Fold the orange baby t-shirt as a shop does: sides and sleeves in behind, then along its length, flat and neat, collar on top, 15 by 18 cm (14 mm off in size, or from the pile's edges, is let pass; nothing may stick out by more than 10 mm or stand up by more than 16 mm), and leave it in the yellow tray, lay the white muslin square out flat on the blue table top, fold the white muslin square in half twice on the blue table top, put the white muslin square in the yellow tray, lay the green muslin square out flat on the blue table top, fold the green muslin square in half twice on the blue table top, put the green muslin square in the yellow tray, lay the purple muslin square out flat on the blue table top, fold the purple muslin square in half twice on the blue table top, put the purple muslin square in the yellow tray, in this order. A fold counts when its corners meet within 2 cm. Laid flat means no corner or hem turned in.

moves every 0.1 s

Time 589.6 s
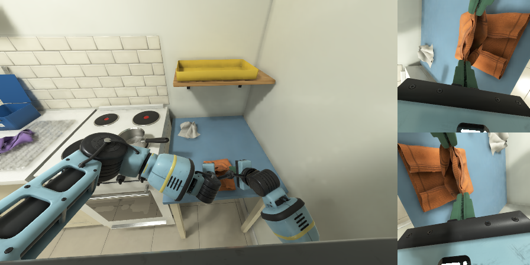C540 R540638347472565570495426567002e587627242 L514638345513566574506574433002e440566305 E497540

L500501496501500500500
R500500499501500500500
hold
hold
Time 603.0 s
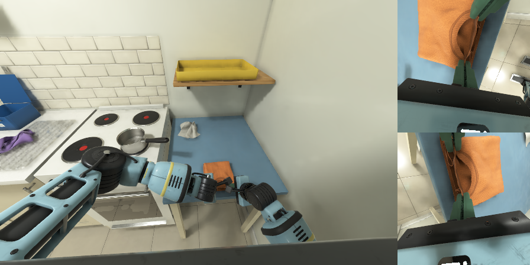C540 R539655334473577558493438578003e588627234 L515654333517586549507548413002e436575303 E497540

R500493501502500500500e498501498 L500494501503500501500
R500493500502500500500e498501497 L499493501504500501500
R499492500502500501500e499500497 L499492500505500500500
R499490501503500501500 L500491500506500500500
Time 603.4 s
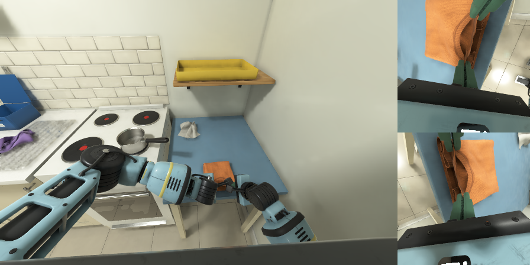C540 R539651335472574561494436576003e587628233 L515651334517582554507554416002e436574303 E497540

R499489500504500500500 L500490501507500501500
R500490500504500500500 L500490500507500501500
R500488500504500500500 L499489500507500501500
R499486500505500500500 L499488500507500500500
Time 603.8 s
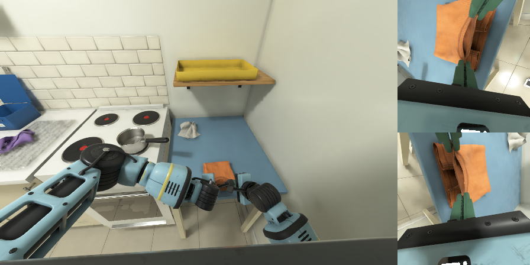C540 R539647334472571565494431572003e588627232 L515647334516577562506562422002e436573304 E497540

R499486499506500501500 L499487500508500500500
R499487498506500501500 L499488499508500501500e503495502
R500491496506500500500 L499490499508500501500
R500494494506500500500 L500493498508500501500
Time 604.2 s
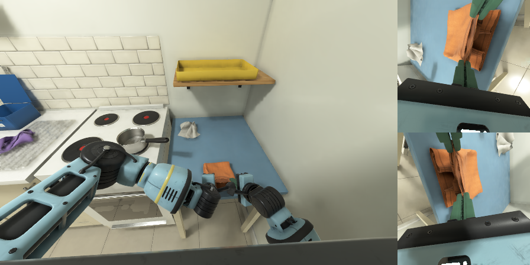C540 R538642333472565571494425566003e588627229 L514642333515569571506571430002e437572304 E497540

R500497491506500501500 L500496494508500501500
R500498489505500501500 L500497490508500501500
R500501490504500500500 L501498489507500501500
R500502493504500500500 L501499490506500501500
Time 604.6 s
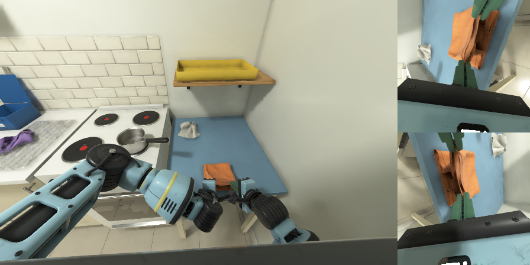C540 R538641329471559575495421560003e589627222 L515641329515561578505578438002e439574303 E497540

R500506495504500500500 L501503493505500500500
R501508496503500500500 L501506495505500500500
R500509497502500501500 L500509496504500500500
R500508498502500501500 L500510496503500500500
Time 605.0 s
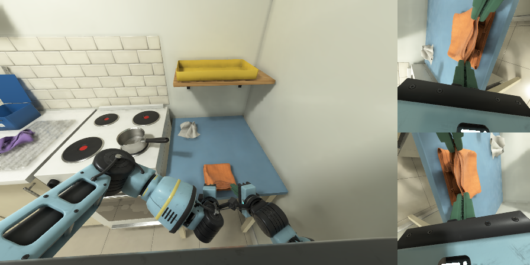C540 R538644328471556578495418557003e589626217 L515643327515557581505582442002e441577302 E497540

R500509499502500500500 L500510498502500500500e506505498
R500508500 L500509498502500500500
R500504500 L500505499
hold
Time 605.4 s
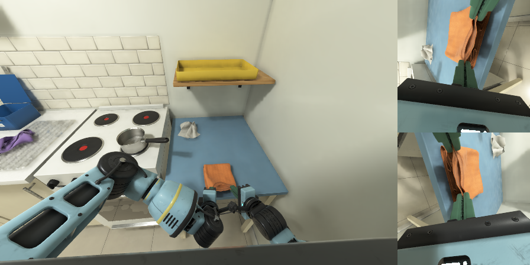C540 R538647327471555579495417556003e589626216 L515647326515554583505583444002e443579301 E497540

hold
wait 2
R500502500501500500500 L500502500501500501500
R500505499502500500500 L500505499502500501500
R500508498503500500500 L500508498503500500500
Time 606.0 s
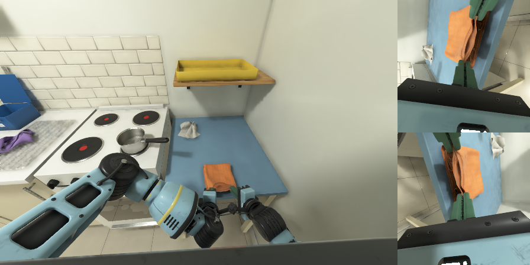C540 R538648327471554579495416555003e589626215 L515648326514554583504584445002e444580301 E497540

R500509498504500500500 L500509498504500500500
R500511499504500501500 L500511498504500500500
R500512499504500501500 L500511499504500500500
R500511499504500500500 L500511500503500500500
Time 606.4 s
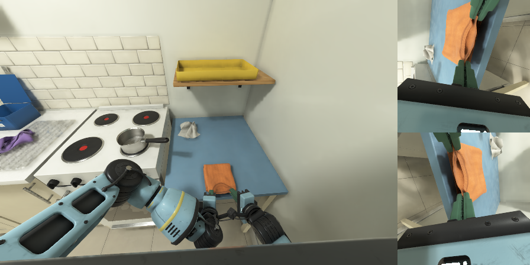C540 R538653327471548583496413549003e588625212 L515653325514548586504587451002e446584298 E497540

R500510499503500500500 L500510500503500500500e501512494
R500508500502500500500 L500509500e498513493
R500507500 L499507500501500501500e497512494
R500504500501500500500
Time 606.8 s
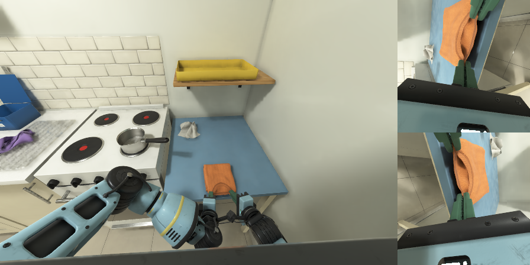C540 R539656326471546584496412547003e587625210 L515656325514546587504588453002e445589296 E497540

L500501500501500500500
hold
hold
R500499501500500500505 L500499501500500500510
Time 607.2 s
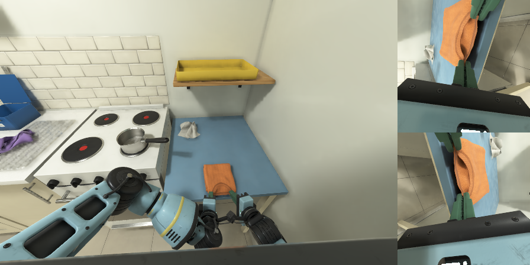C540 R538656326471546584496412547003e586625210 L515656326514546588504588453002e445590296 E497540

R500498502500500500509 L500498502
R500497502 L500498502
R500497501500500500503 L500498501
hold
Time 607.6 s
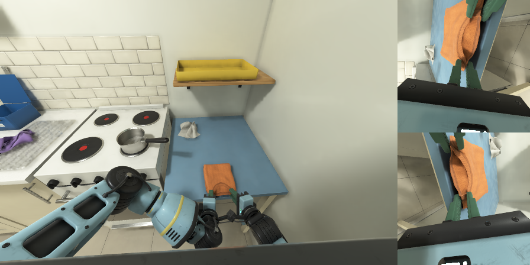C540 R538655327471546584496412547015e587625210 L515655326514546588504588453012e445589296 E497540

R500498500 L500498500
R500499498 L500499498
R500500495 L500500495500500500503
R500501492e497498491 L501501491
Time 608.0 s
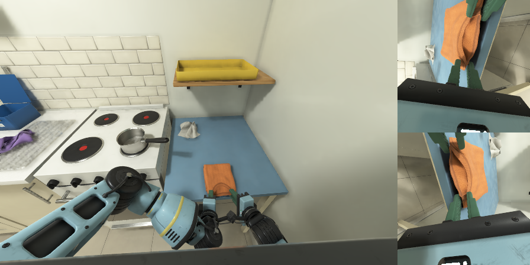C540 R538655326471546584496412547015e587625210 L515655325514546588504588453015e445589296 E497540

R501501490e496498489 L501500489
R501500489 L501500489
R501500490 L501501490
R500497492 L501498493
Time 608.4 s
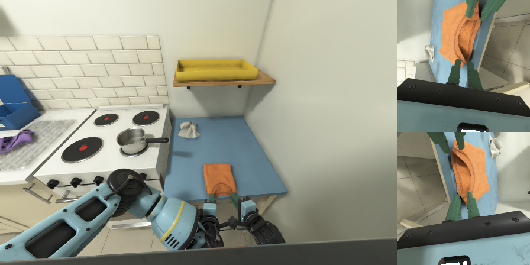C540 R539655321471545584496412546015e586624205 L515655320514546588504588453015e446591295 E497540

R500496494 L501496494
R500492495 L500491495
R501488496 L500488496
R501486497 L500486497
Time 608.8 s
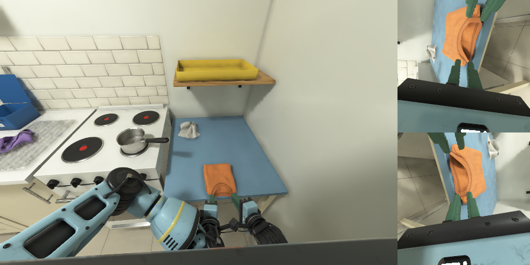C540 R539651319471546584496412547015e587623203 L515651318514546588504588453015e445590295 E497540

R500487497 L500486498
R500492498 L500491499
hold
hold
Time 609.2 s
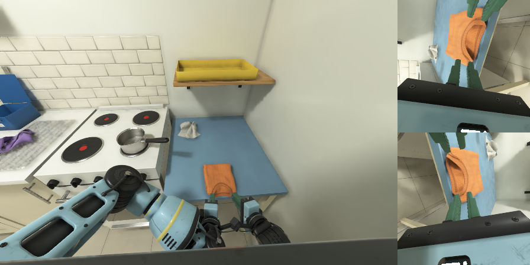C540 R539648318471546584496412547015e587623202 L515648318514546588504588453015e445589296 E497540

R500498505498500500500 L500498504498500500500e500494503
R500496510496500500497 L500497508496500500496e497491505
R500495513495501499500 L499496513495500499500e493490505
R501496514495501499500 L498497514494500499500
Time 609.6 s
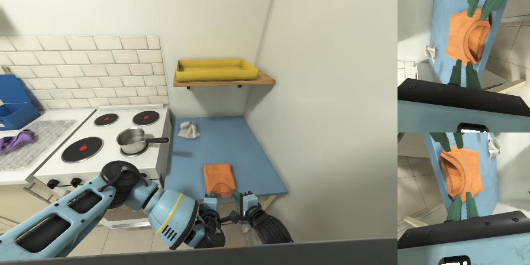C540 R539647322472550582496414551012e588624207 L515647321514550586504586449011e443586298 E497540

R500495516494500499500 L497496516494500500500
R501496518492500499497 L498496517493500500497
R501495520491501499500 L498495519492499499500
R501496521491501499500 L498496520491499499500
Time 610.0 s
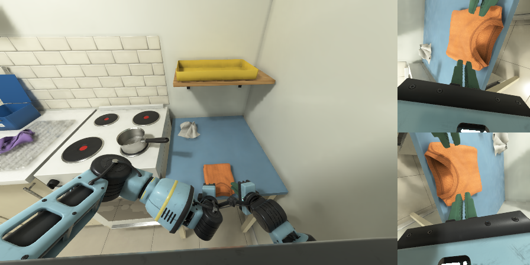C540 R540645330473559576495420560007e588627219 L514645328514558580505580441006e439581300 E497540

R500496521490501499500 L497497521490500500500
R500496522489501499500 L498497522489500500500e492484506
R500497523489500498500 L498498522488500499500e493484506
R501499523488500498503 L498499523488500499503
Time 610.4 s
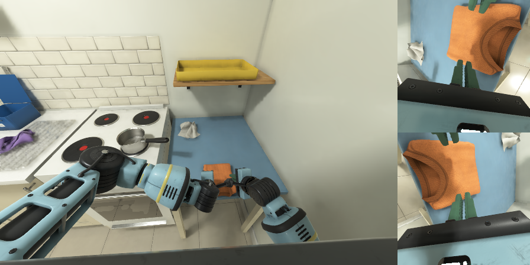C540 R540644340475572565494432573007e587628236 L513644339514572568506568427007e435575303 E497540

R501501523487500499503e489497542 L497501523487500499503
R500501524486501499496 L497502523486500500500
R500502525484501498500 L497503525484500500500
R500503526483500498500 L498504526482499499500
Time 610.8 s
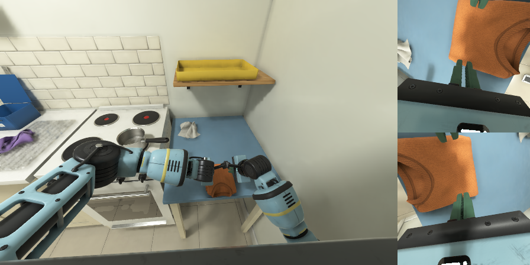C540 R540644351478585548493449586002e582625255 L512645349514585551507550414009e434571304 E497540

R500504526482500498500 L497504525482499499500
R500505523482500498500 L498504523483500499503
R499504520485500498500 L498504520485500499503
R500504517487500498500 L499505517487500499495
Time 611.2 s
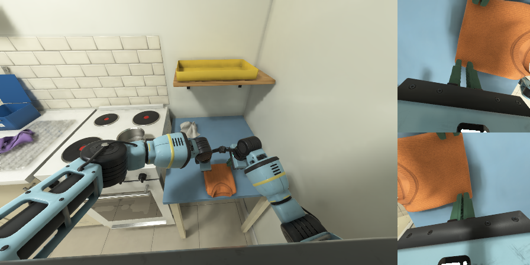C540 R540647360480594526492472596002e576617274 L511646359515594529508528404005e440571304 E497540

R500504512491500499500 L499505512491500499500
R500504508495500499500 L499505508494500499500
R499506504 L499506505
R499506503 L500507502
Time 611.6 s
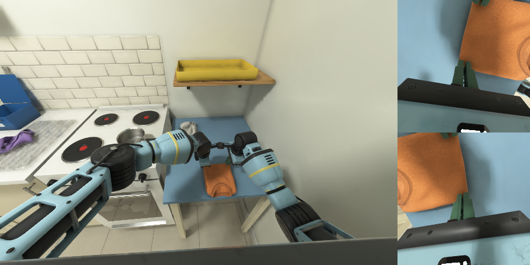C540 R540649364481596519492479597002e574613281 L511649362516596522508521402004e445573303 E497540

R500508502500500500500 L500508501
R501509501 L500508501
R500508501 L500508501
R500507500 L500507500
